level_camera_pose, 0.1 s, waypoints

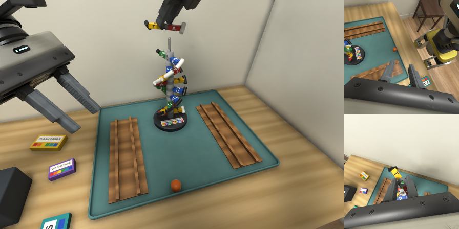R -18 87 472, -46 77 45, 70 0 71, 23. L -146 168 188, 58 79 -19, -31 0 -95, 37. Base. Head -12 42. Camera 430, 0 66 75, 100 0 0
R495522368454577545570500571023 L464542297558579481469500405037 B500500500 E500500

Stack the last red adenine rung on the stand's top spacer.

R498522364454577545570500571000 L466545297558579481469499405037 E499499
